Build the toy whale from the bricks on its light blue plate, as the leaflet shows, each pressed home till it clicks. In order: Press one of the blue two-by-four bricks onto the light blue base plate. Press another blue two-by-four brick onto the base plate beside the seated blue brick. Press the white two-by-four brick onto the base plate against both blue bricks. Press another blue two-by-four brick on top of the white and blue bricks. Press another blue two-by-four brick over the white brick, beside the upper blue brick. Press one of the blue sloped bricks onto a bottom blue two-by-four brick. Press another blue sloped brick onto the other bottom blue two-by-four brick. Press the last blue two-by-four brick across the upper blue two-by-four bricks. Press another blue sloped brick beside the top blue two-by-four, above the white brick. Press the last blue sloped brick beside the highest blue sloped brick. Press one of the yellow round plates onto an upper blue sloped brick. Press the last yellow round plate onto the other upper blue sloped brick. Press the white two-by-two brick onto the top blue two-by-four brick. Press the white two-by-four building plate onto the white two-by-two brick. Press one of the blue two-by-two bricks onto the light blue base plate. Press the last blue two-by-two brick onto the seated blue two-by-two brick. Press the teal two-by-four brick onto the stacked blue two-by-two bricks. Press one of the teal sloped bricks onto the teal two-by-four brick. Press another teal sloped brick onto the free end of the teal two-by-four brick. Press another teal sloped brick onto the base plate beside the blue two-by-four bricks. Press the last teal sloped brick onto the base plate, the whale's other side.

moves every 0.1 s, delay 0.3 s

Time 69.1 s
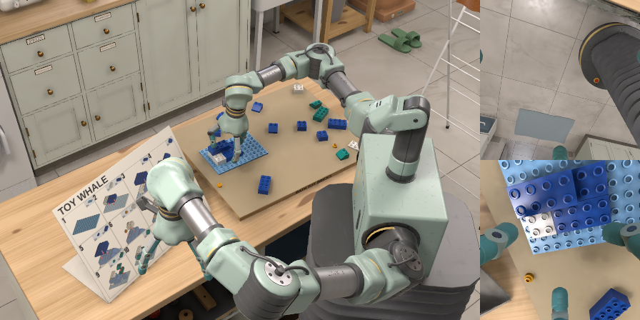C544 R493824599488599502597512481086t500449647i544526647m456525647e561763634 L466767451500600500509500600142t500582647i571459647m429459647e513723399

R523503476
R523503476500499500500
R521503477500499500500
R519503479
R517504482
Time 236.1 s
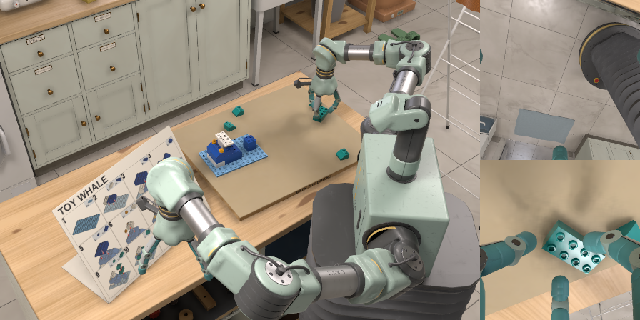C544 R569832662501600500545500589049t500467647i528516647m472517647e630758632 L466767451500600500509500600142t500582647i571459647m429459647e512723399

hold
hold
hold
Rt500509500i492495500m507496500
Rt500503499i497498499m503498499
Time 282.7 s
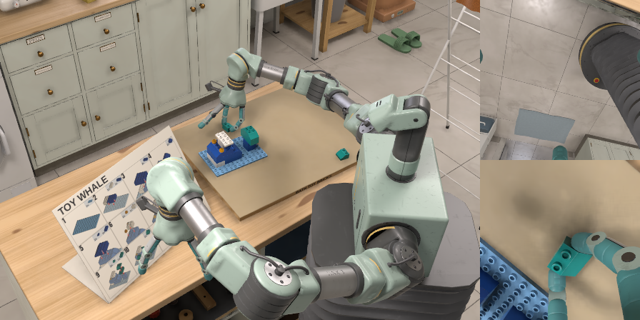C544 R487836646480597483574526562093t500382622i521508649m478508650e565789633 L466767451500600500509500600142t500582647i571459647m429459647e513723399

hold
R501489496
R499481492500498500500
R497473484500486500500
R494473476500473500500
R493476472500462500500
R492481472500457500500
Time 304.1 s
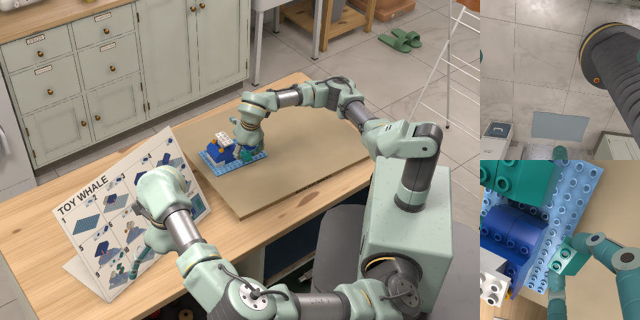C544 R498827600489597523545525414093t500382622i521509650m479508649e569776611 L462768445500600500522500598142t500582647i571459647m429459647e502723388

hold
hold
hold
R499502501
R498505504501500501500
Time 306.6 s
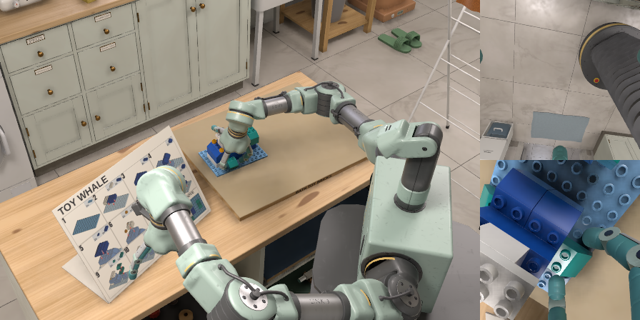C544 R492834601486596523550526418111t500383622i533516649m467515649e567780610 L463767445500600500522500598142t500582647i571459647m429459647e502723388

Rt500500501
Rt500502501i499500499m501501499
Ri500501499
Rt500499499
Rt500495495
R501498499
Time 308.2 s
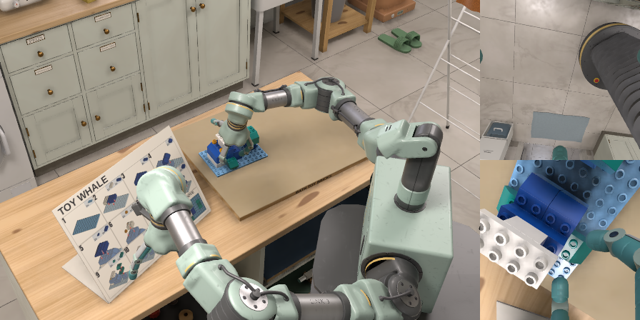C544 R491827601486596523550526418110t500382622i531518647m469518647e566776610 L463767445500600500522500598142t500582647i571459647m429459647e502723388

Rt500501500i492496502m508496502
Rt500501501i492496502m508495502
Rt500499500i492496502m508495502
Ri492495501m509495500
Ri490494500m511494499
Rt500501501i489493498m512493497
Ri490494497
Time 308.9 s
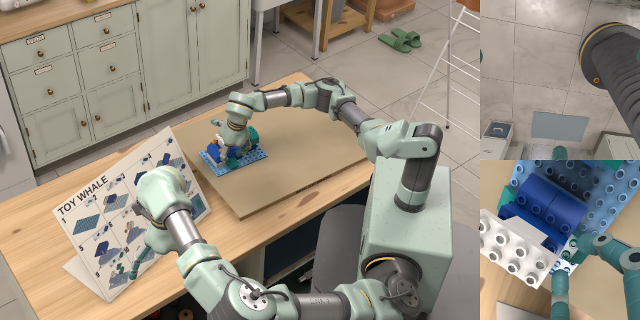C544 R491827601486596523550526418092t500383622i520511649m481511649e566776610 L463767445500600500522500598142t500582647i571459647m429459647e502723388

Rt500501500
Rt500499499
Rt500498498
Ri498499500
Rt500500499i497499499m501499499
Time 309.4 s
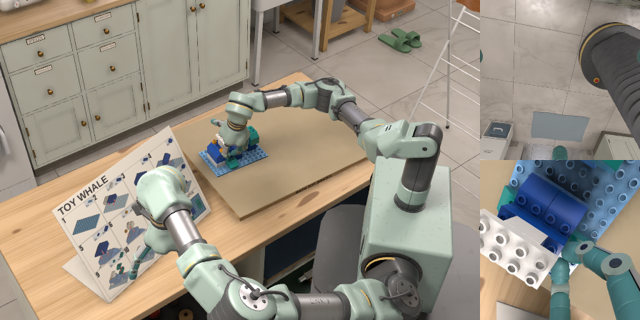C544 R491827601486596523550526418072t500386625i508504647m492505647e566776610 L463767445500600500522500598142t500582647i571459647m429459647e502723388

Rt500501501i496499499m502498499
R501499499t500499499m501499499
R502503498500499500500i499500499m501500500
R502508498499499499500i500500499
R502509498i501500500m501500500
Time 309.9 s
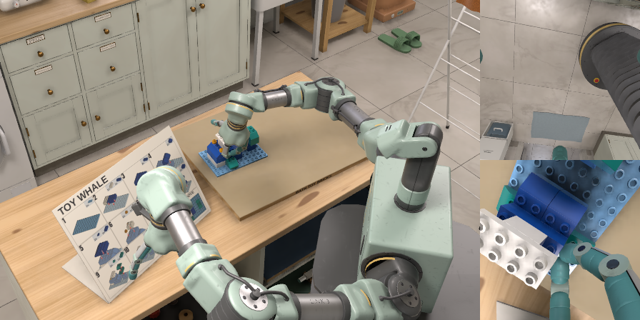C544 R491827601486596523550526418072t500383623i506504647m492504647e566776610 L463767445500600500522500598142t500582647i571459647m429459647e502723388

R501508499t500501501
R501505499
R501506499
R501511500t500499499i499501500m500502500
R501516500i499503500m499503501
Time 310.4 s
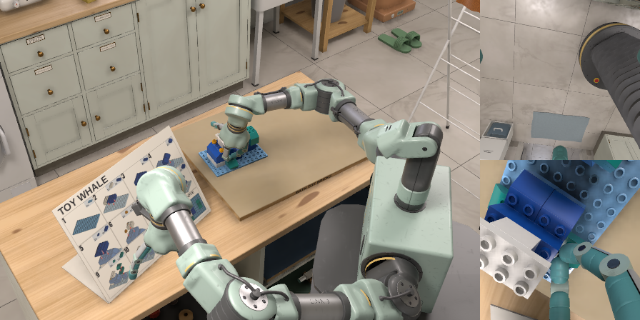C544 R491830601487597521551525418073t500383622i507503647m493503646e566778610 L463767445500600500522500598142t500582647i571459647m429459647e502723388

R502519501i500505502m497505503
R502520501t500501501i500508503m496507505
R502520502i501511504m496509505
R501518503i500515505m496511506
R502513503
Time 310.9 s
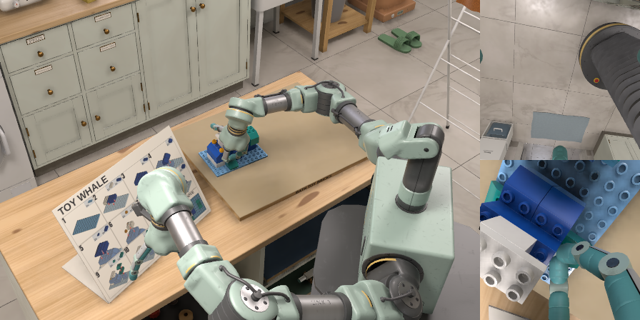C544 R491832600486597522551526418070t500382621i506500645m495501644e566779610 L463767444500600500522500598142t500582647i571459647m429459647e502723388

R502506503
R502500502t500499499i501503501m496504503
R503494501m494505504
R503488500m497502502
R503483500m498501501
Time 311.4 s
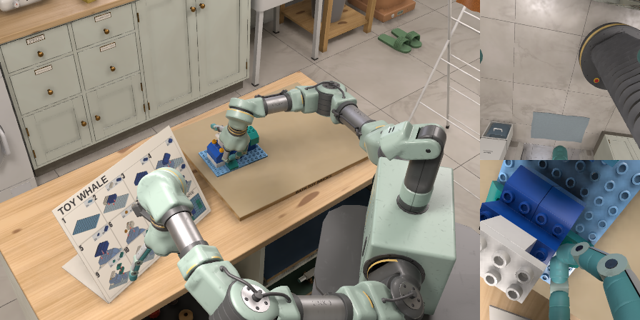C544 R491831600486597522551526418070t500383623i506503646m495503645e566778610 L463768444500600500522500598142t500582647i571459647m429459647e502723388

R502484499t500501501
Rm501499500
Rm501499500
Rt500499499
Rt500499499
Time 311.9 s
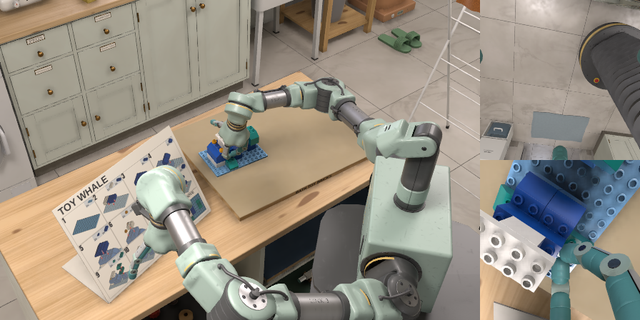C544 R491827601487597521551525418074t500383622i507504647m492505647e566776610 L463767445500600500522500598142t500582647i571459647m429459647e502723388

Ri508505500m492504500
Rt500500501
Ri508505499m492505499
Rt500501501i508505499m492505499
Rt500501501i510505500m492505499
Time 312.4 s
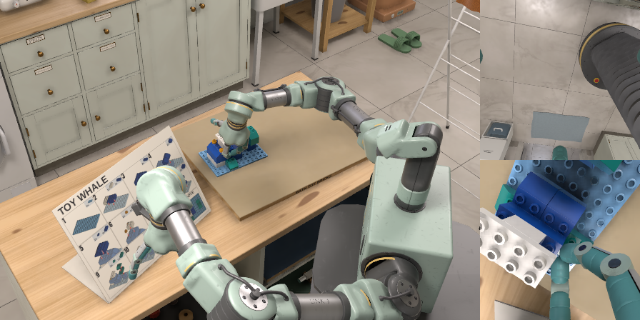C544 R491827601487597521551525418081t500382622i512507646m488507647e566776610 L463767445500600500522500598142t500582647i571459647m429459647e502723388

Ri511506501m490506500
Rt500500499i512507501m488507501
hold
Rt500498498
Rt500495495
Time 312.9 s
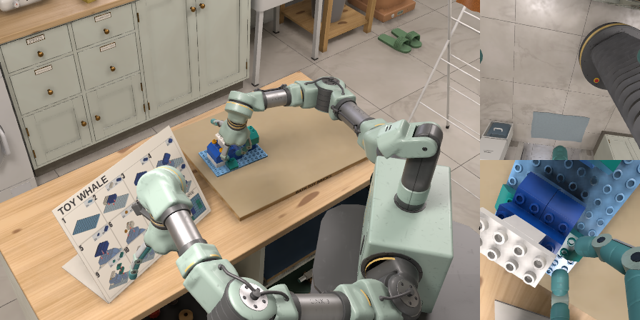C544 R491827601487597522551525418098t500383623i524514646m477513646e566776610 L463767445500600500522500598142t500582647i571459647m429459647e502723388

hold
hold
R501486499t500499499
R501471498
R504451497
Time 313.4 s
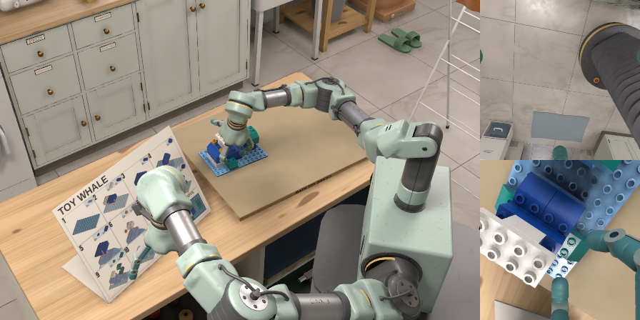C544 R491827601487597522551525418109t500383623i531518647m470518647e566776610 L463767445500600500522500598142t500582647i571459647m429459647e502723388

R508441494
R515437489e501462502 Le498501503
R520441485e503462501
R521453485
R517467488
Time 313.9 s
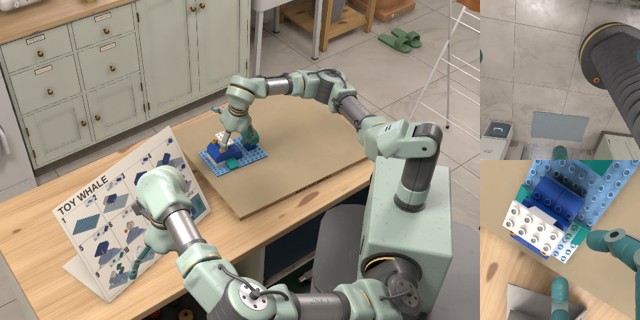C544 R494805599487597522551525418110t500382622i531518647m470518647e566765611 L463767445500600500522500598142t500582647i571459647m429459647e502723388

R511482492
hold
hold
hold
hold
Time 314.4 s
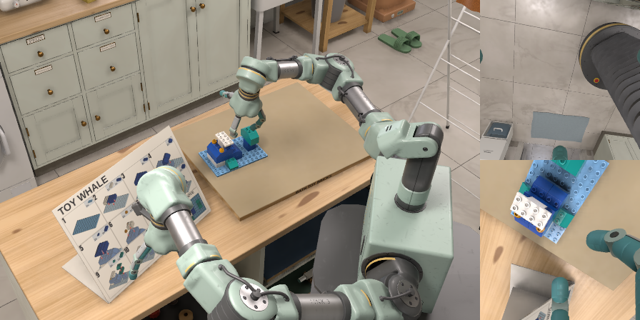C544 R500794595487597522551525418110t500382622i531518647m470518647e569756611 L463767445500600500522500598142t500582647i571459647m429459647e502723388

Ri511506500m490506500
Ri518511501m482510501
Ri518511501m482511501
Ri517510499m482511499
Ri514508499m485509499
Ri511506499m488507499
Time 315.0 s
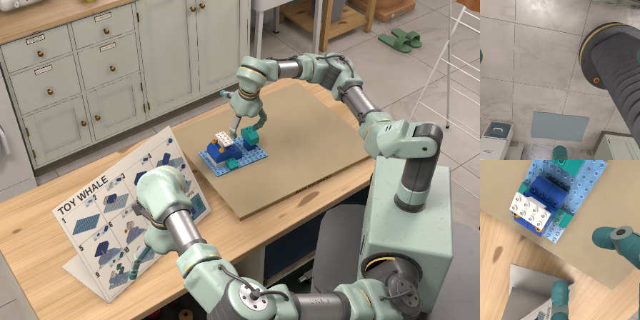C544 R500794595487597522551525418133t500382622i546527648m455526648e569756611 L463767445500600500522500598142t500582647i571459647m429459647e502723388

Ri508504499m492504499
hold
Ri502501500
Rt500501501
Rt500503502
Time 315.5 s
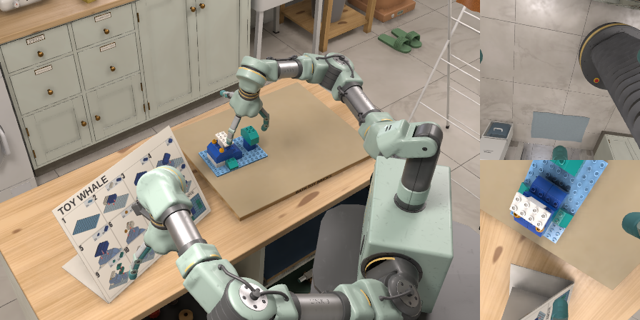C544 R500794595487597522551525418142t500382622i562536646m438536647e569756611 L463767445500600500522500598142t500582647i571459647m429459647e502723388

Rt500504503
Rt500504502
Rt500503501
Rt500501501
hold
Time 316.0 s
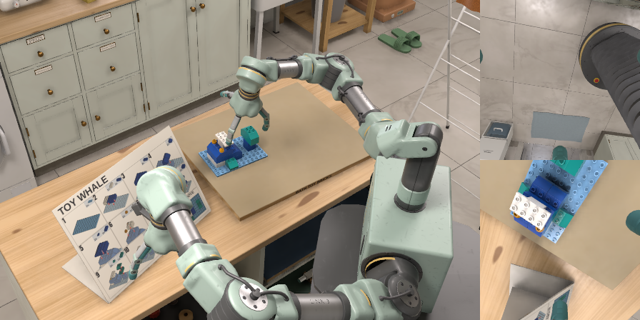C544 R500794595487597522551525418142t500387625i563536647m438536646e569756611 L463767445500600500522500598142t500582647i571459647m429459647e502723388

hold
hold
hold
hold
